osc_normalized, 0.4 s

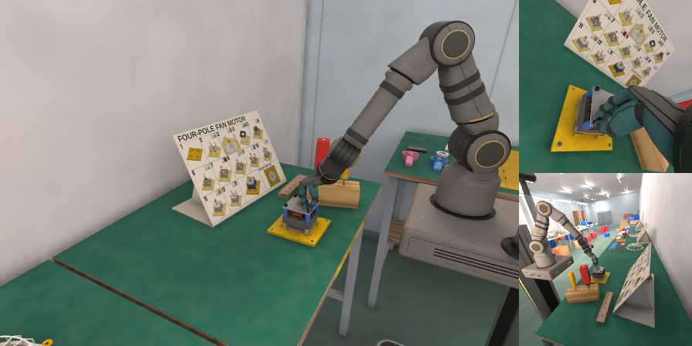R 431 115 101, -2 2 -100, 87 -50 -3, 4, tips 13 30 104, 20 46 106, 5 48 105. Base. Camera 139 938 577, 44 -80 -40, -87 -49 1

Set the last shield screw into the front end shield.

[-0.005, 0.007, -0.002, -0.038, -0.020, -0.001, 1.00, 0.000, 0.000, 0.000, 0.000, 0.000, 0.000, 0.000, 0.000, 0.000, 0.000, 0.000, 0.000]
